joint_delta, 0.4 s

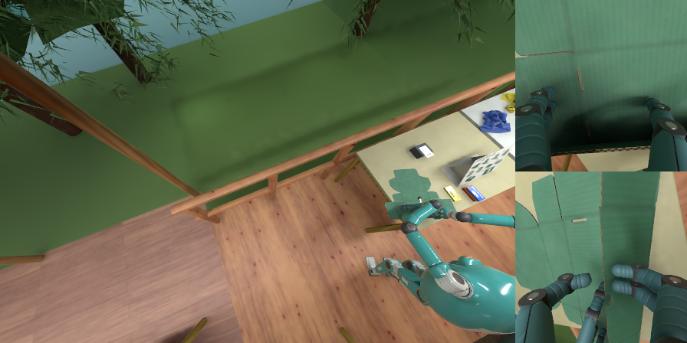R joints 118 41 -112 101 -106 51 90, 536 -50 54, 38 4 -93, -92 -7 -38, 25, tips 0 -21 130, 12 22 131, -12 22 131. L joints 82 34 -60 78 -112 90 -36, 551 81 17, 6 1 -100, -5 -100 -1, 126, tips 0 75 145, 12 -74 147, -12 -74 147. Torso joints 447. Base. Camera 213 1305 1616, 38 8 -92, 5 -100 -7

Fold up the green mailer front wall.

R495506535471676544360493t500503500i500498500m500498500 L499493489493494500493500t500499501i500501500m500500500 B500500500
